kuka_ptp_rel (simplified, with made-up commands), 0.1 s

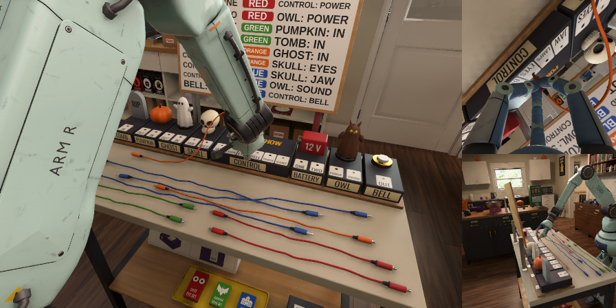R joints 12 21 115 113 25 -140, 578 -31 86, 70 23 -68, 61 30 73, 2, tips 0 -6 142, 11 2 144, -9 1 143. Torso joints 200. Base. Camera -41 -224 491, 77 30 -56, 36 -93 0

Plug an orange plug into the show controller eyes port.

PTP_REL {A1 -0.26, A2 0.43, A3 -0.14, A4 1.89, A5 -0.05, A6 -1.98}
GRIP(0.0)
